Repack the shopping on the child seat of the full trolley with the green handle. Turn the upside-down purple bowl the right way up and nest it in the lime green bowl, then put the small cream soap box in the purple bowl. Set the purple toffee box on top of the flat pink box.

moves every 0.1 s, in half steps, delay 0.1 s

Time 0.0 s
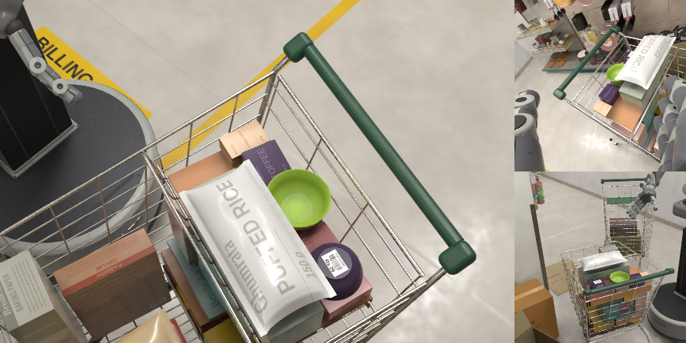C560 R438707427587545481461540417152t500408676i530590678m500590678r470590678e362600501

hold
R500504500
R500518500e500518500
R500534500e500536503
R500546500e500544497
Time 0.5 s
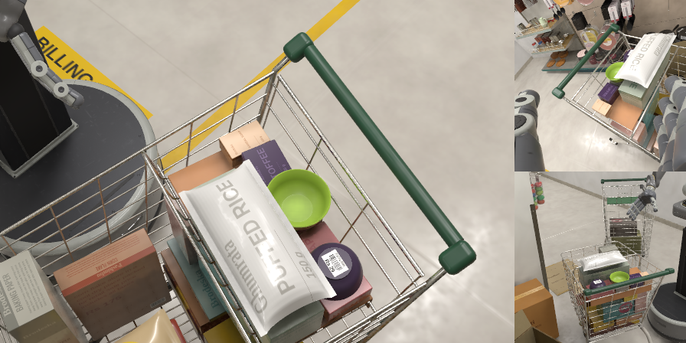C560 R438710427587545481461540417152t500408676i530590678m500590678r470590678e362601500

R500552500e504542488
R500544500e501540494
R500538500e500538500
R500536500e500538503
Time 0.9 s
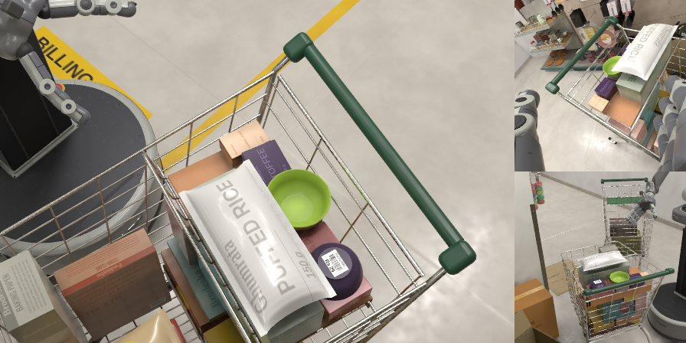C560 R438721426587545481461540417152t500408676i530590678m500590678r470590678e363611499

R501534502e497540507
R499522498e496534515
hold
hold
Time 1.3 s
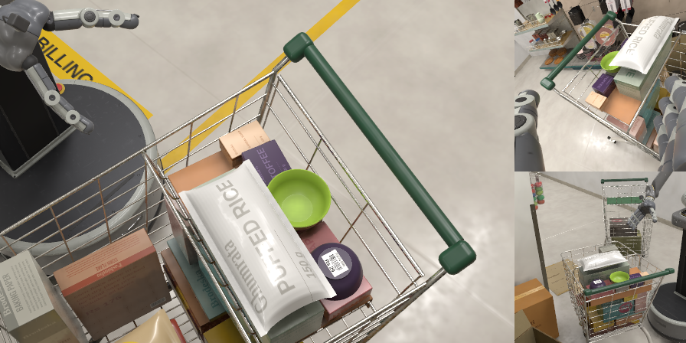C560 R438727427587545481461540417152t500408676i530590678m500590678r470590678e362619500

hold
hold
hold
R533504481486484512500t500506500i500494500m500494500r500494500
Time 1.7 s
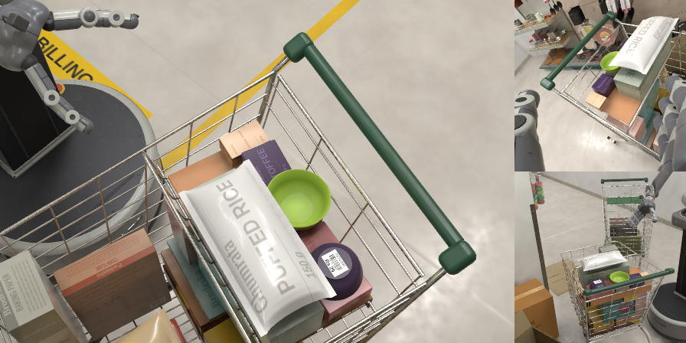C560 R438727427587545481461540417152t500408676i530590678m500590678r470590678e362619501

R567510463473470524500t500512500i500488500m500488500r500488500
R583512454468466527500m500489500r500489500
R579510456467466526500t500510499i500490499m500490499r500490499
R576508459467466526500t500508499i500489499m500490499r500490499e539514455
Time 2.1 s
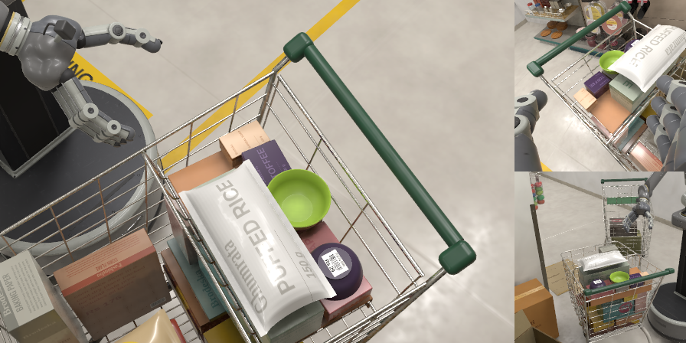C560 R452729419582556490476517404136t500419676i530578678m500578679r470578679e366621493

R578508457466466529500t500507500i500489500m500489500r500489500
R580508458466466529500t500506500i500488500m500488500r500488500
R578508457467466526500t500507500i500494500m500494500r500494500
R576508459467466526500t500507500i500495500m500495500r500495500
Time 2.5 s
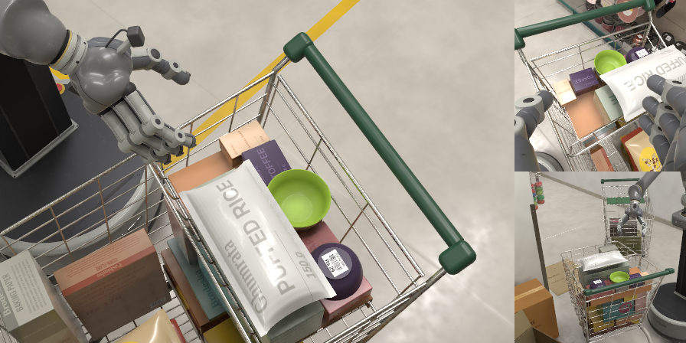C560 R469731410571570495503490401116t500426676i530565678m500565678r470565678e376624482

R579510459465468527500t500508499i500497500m500497500r500497500
R579510459465468527500t500499500
R579508459468466527500t500510501i500491500m500491500r500491500
R579510459468466527500t500503500i500499500m500499500r500499500
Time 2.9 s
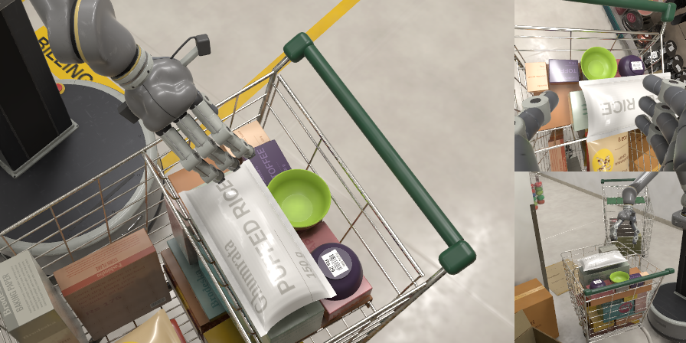C560 R486734400557582493534469411107t500432676i530562678m500562678r470562678e389631474

R579512459465468527500t500507500i500497500m500497500r500497500
R578510462464468525500t500501499i500503500m500503500r500503500
R578510462467466526500
R577512460467466526500
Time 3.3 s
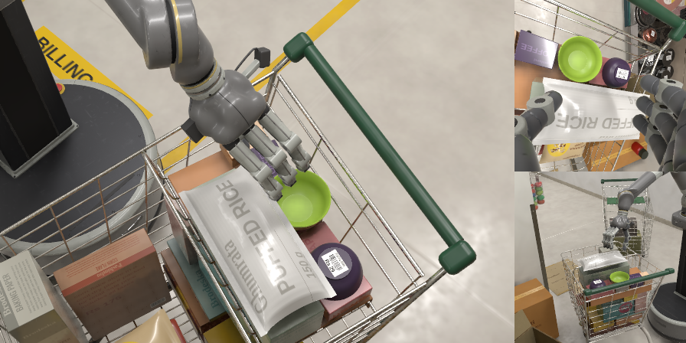C560 R504736391542590484562459433098t500437676i530559678m500559678r470559678e406641469

R577512460467466526500
R578512462467466526500i500501500
R572512464468468525500
R543508477479482515500
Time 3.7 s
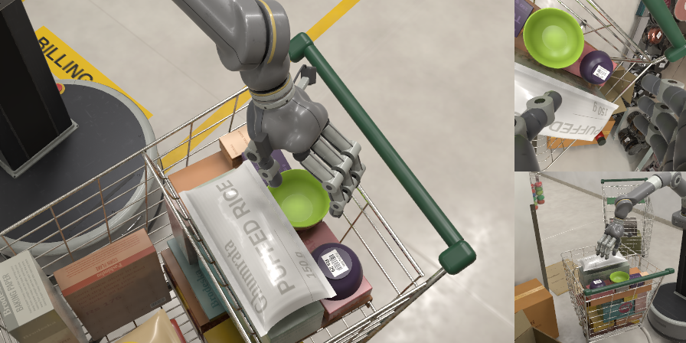C560 R521739382529592472585462463100t500437676i530560678m500561678r470561678e424659465

R513502494
hold
hold
R516522498490494510500
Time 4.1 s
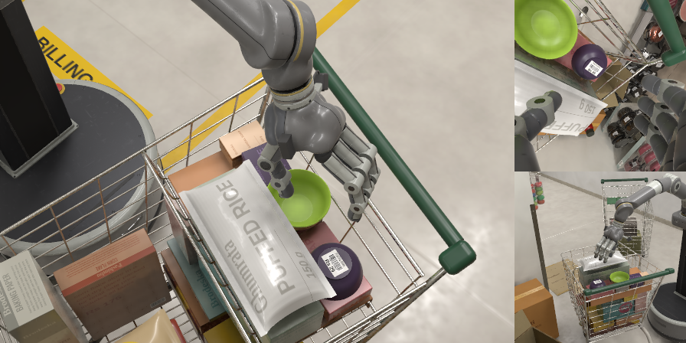C560 R524739380526591467588464470100t500437676i530561678m500561678r470561678e430666465

R530538498478490521500
R536546499473490524500
R536544499472490522500
R532546497473490521500
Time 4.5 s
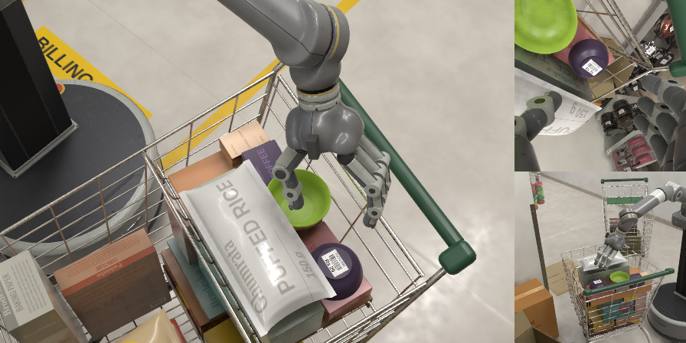C560 R530747380516588455594473481100t500437676i530561678m500561678r470561678e437676467

R531550495475490523500
R524560493480492517500
R512566489485494510500
R498564484
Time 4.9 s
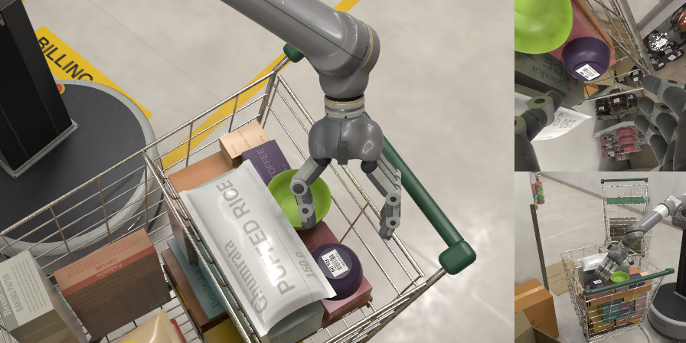C560 R536759378507581442598485491100t500437676i530561678m500561678r470561678e446695469

R493564483
R491564480500500500500
R489560478
R490554483
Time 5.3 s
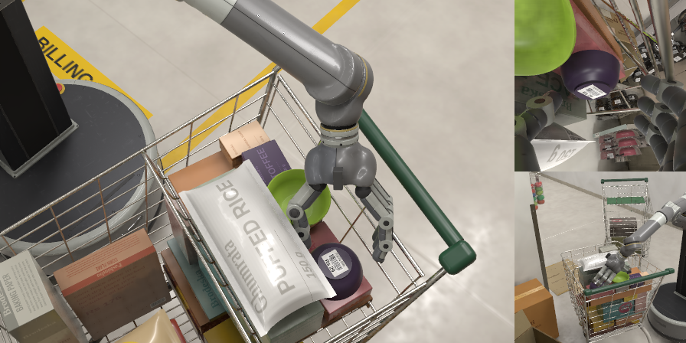C560 R534773374507580440599486492100t500437676i530559678m500561678r470561678e447704468

R494550487
R496534488i500503500
R495524489
R496514491i500503500
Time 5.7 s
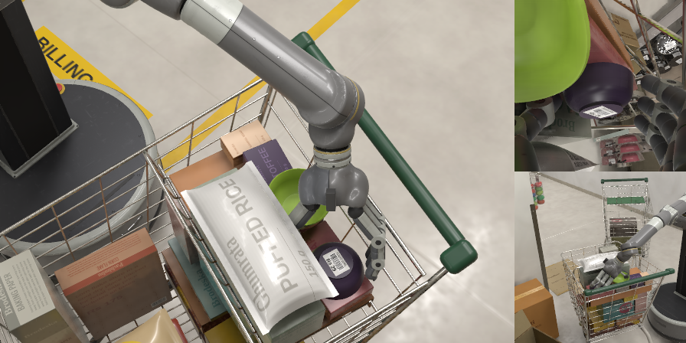C560 R533782370507580440599485492100t500437676i530560678m500561678r470561678e446710465

R498506497t500499500
hold
hold
R500500500
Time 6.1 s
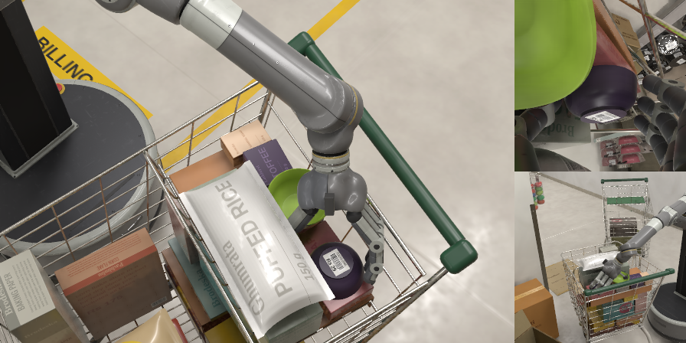C560 R532783370507580440599486492099t500438676i530562678m500561678r470561678e446711464

Rt500498500
hold
Ri500501499
Rt500498500
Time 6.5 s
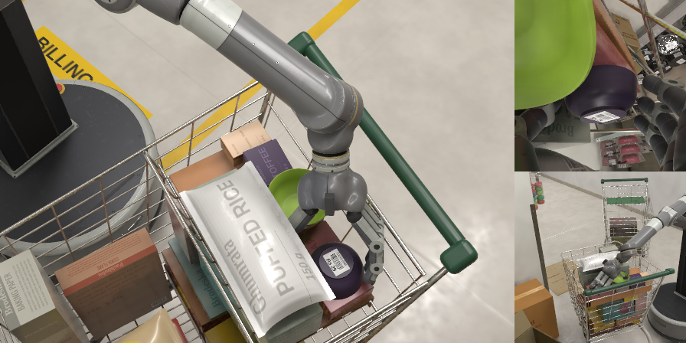C560 R532783370507580440599486492100t500437676i530562678m500561678r470561678e445712464

Ri500500499
hold
Rt500498500
Ri500501500
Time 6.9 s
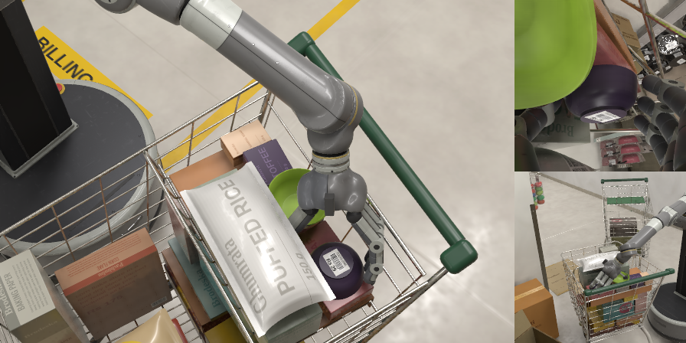C560 R532783370507580440599486492100t500437676i530561678m500561678r470561678e445712464

hold
Rt500498500
R501500504
R501500509t500502500i500497500m500497500r500497500
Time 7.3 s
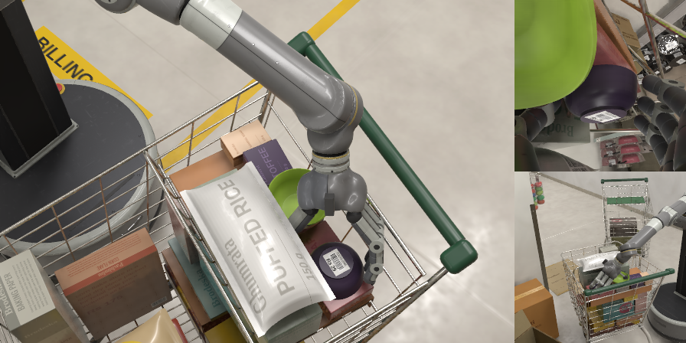C560 R532783370507580440599486492100t500437676i530561678m500561678r470561678e445712464

R501500509t500505500i500495500m500495500r500495500
Ri500495500
Ri500495500m500495500r500495500
Rt500503500i500496500m500495500r500496500
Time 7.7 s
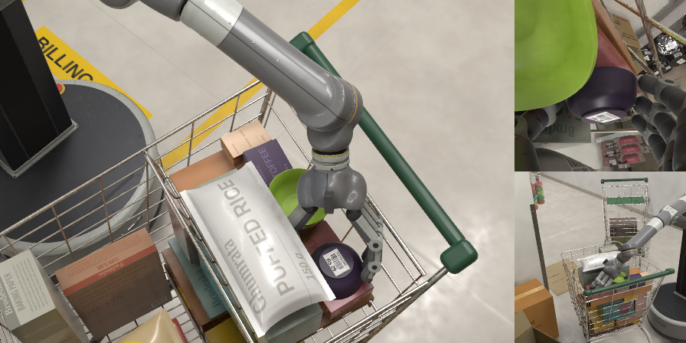C560 R532783370507580440599485492092t500441676i530555678m500556678r470556678e446710465

Rm500496500
Rt500499500i500500501m500499500r500499500
Rt500503500i500499500m500498500r500499500
hold
Rt500505500i500498500m500497500r500497500
Rm500496500
hold
Ri500498500r500498500
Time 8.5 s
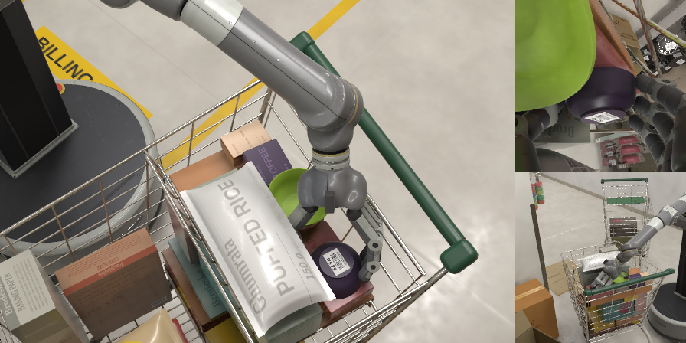C560 R532783371507580440599485492089t500442676i530552678m500555678r470551678e446710465

Rt500504500
Rm500495500
R501498502
R505484507
R506464513
R511444519t500505500i500499499r500499500
R512436524t500501500i500503500m500501500r500502500
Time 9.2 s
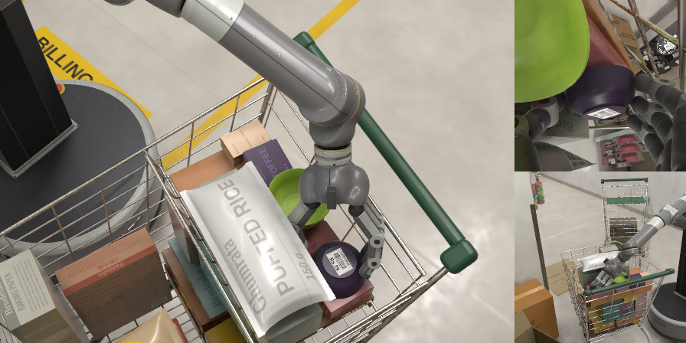C560 R533779372507580440599485492084t500444676i530550678m500551678r470550678e446707466

R511430522i500503500m500502500
R505428521499502498500
R502450516499506496500
R500480507r500501500
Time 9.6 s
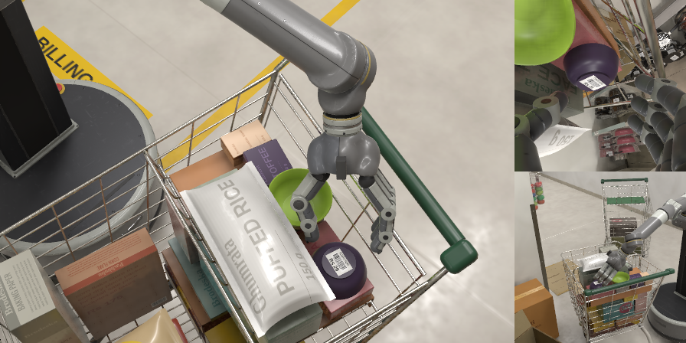C560 R536764377507579440598485492083t500445676i530552678m500552678r470551678e447698470

hold
hold
hold
hold
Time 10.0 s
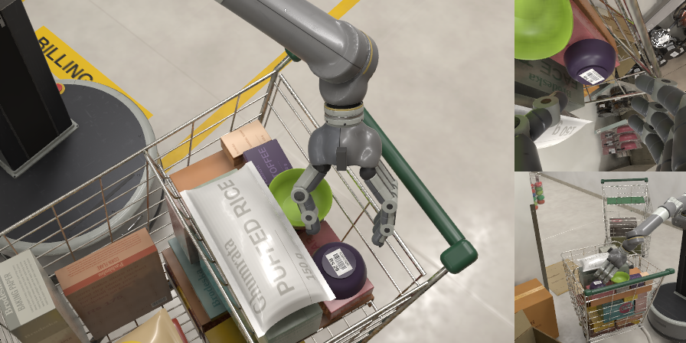C560 R536762378507579440598484490083t500445676i530552678m500552678r470552678e447697470

hold
R499514491499504498500t500496500i500505500m500505500r500505500
R496528483498510497500
R495538482498510497500t500496500
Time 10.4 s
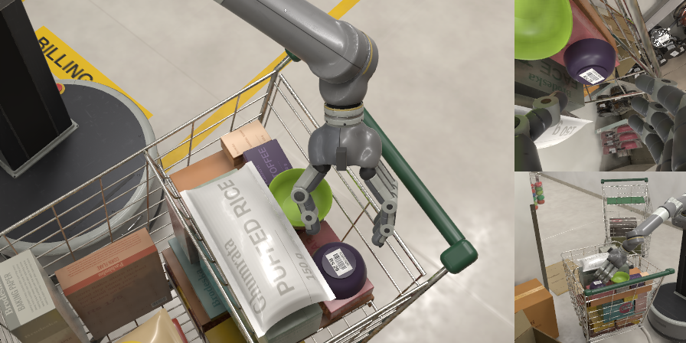C560 R536763377507579439598483489084t500445676i530553678m500553678r470553678e447699470

R497536485496504498500
R496534488
R498536490500498500500t500496500i500503500m500504500r500503500
R498540487501494502500
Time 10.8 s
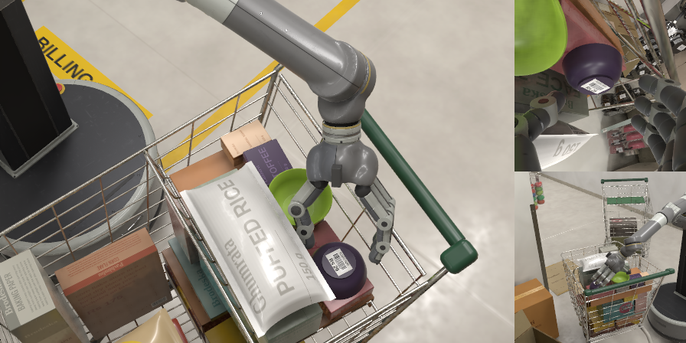C560 R535771374505578437597481485091t500442676i530557678m500556678r470557678e447706468

R497536485501488504500m500503500r500503500
R496534488503482505500
R499530491506480505500
R501528494507482507500i500502500
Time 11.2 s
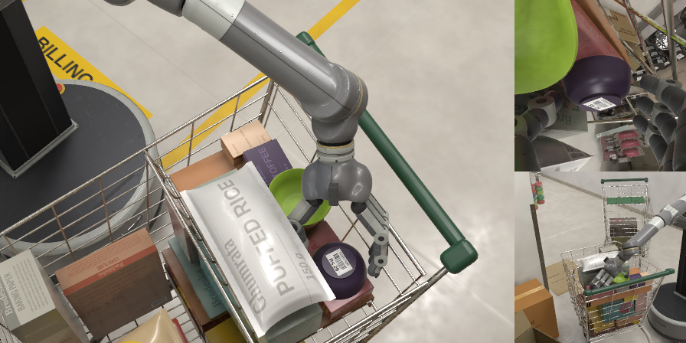C560 R534779371508579439598484493098t500438676i530558678m500560678r470559678e446709465

R502528496506486508500
R503518500503492505500i500503499
R502508503i500504499
Ri500505499
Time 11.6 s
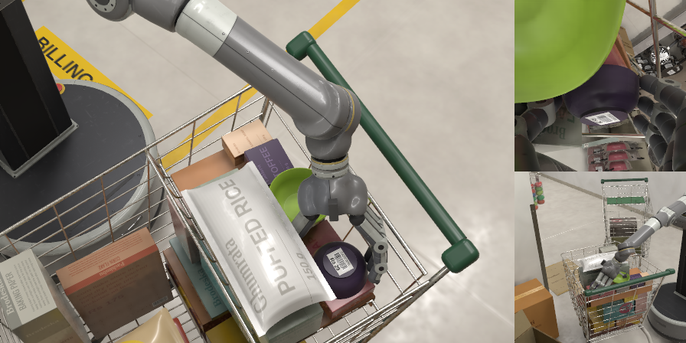C560 R534784369511582444599488502098t500438676i530557679m500560678r470560678e444713461

hold
Ri500505500
Rt500504500i500497500m500496500r500496500
R503502500t500505500i500495500m500495500r500495500
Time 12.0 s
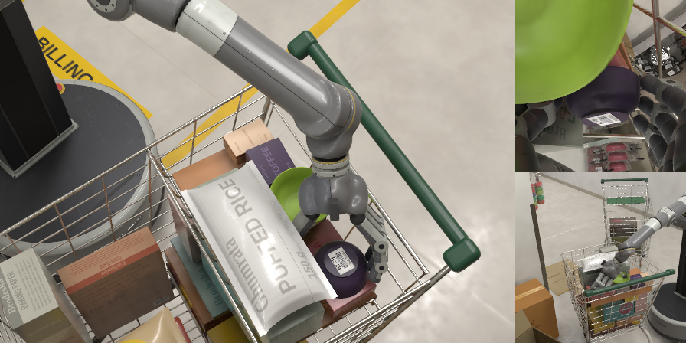C560 R534784369511582444599489502098t500438676i530559678m500560678r470560678e444714462

Rr500495500
Ri500496500m500495500r500496500
R500502500t500499500i500499500m500499500r500499500
Rt500503500i500498500m500498500r500499500
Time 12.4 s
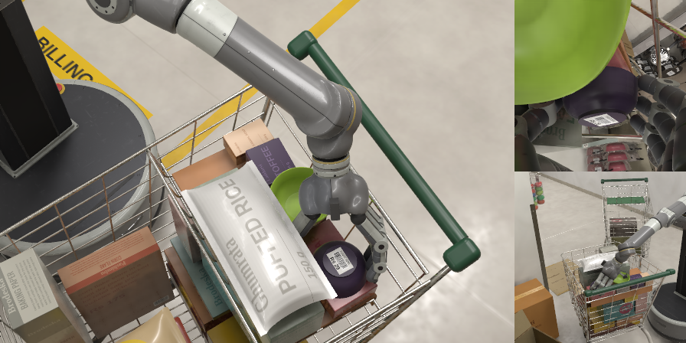C560 R534784370511582444599489502092t500440676i530555678m500556678r470554678e444715461

Rm500499500
Rt500505500i500497500m500498500r500498500
Rm500497500
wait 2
R502492503495504496500
R503482508491510494500
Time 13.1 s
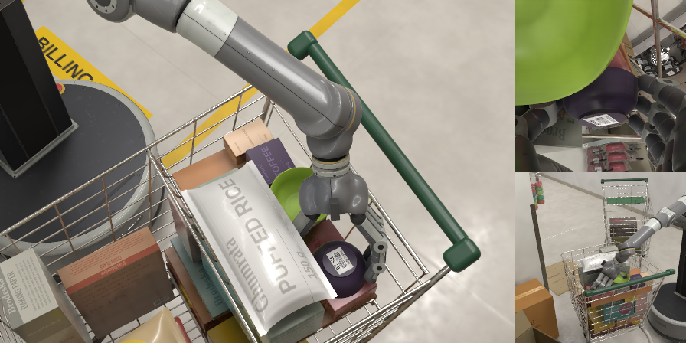C560 R534784370511582443599488502091t500441676i530554678m500555678r470553678e444714461

R504472509491514491500
R505468511493516493500
R504464512494518495500
R503458515495518496500
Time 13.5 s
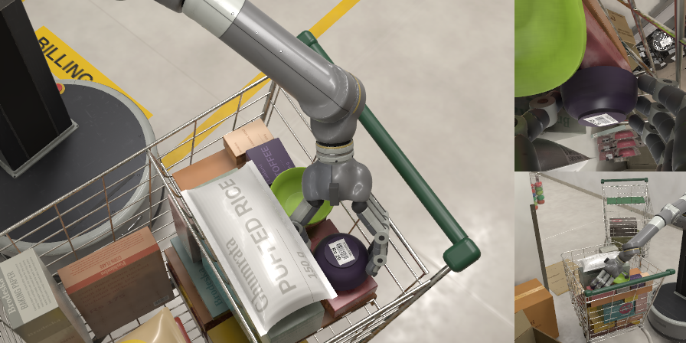C560 R535778372508578438598483492091t500441676i530554678m500555678r470553678e447707467

R503448515496516498500
R502442516499510498500
R500438517499504498500
R499434516
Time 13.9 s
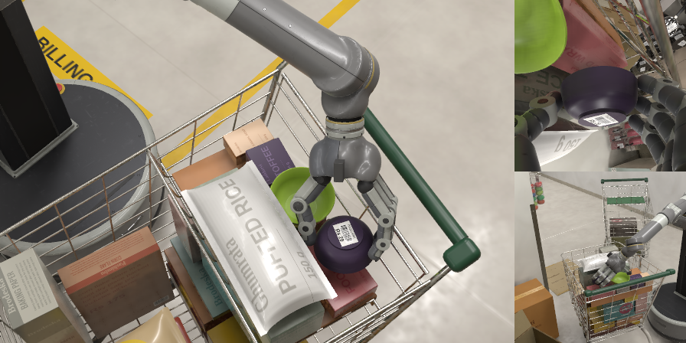C560 R536767375504576435597480483091t500441676i530554678m500555678r470553678e448706469

R499458508
hold
R500502500
hold
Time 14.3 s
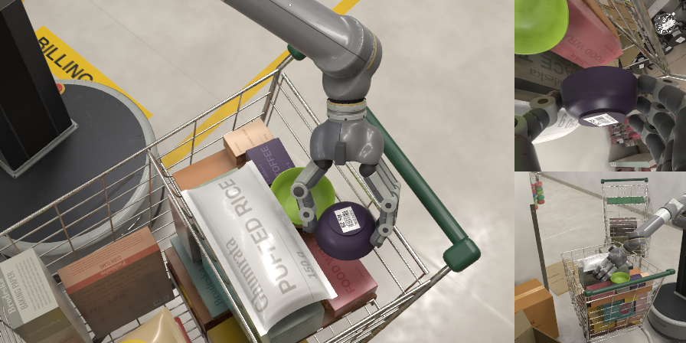C560 R535760377504576435597480483091t500441676i530554678m500555678r470553678e448699472

R500494503499502498500
R499482508499510491500
R498468518498518484500
R496472522497524478500
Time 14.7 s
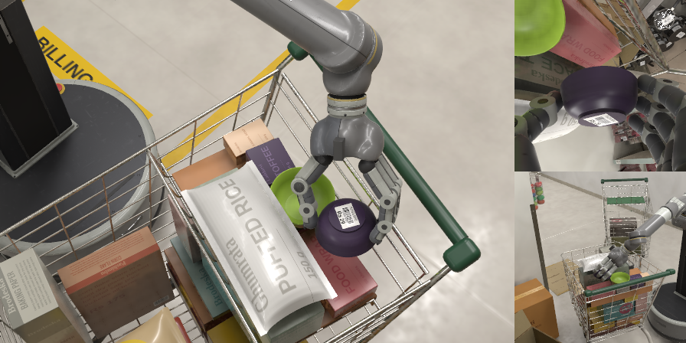C560 R535757378504575434594475478091t500441676i530554678m500555678r470553678e448697473

R493488517495526476500
R493500510495526476500
R495500511497526475500
R496498512497524475500
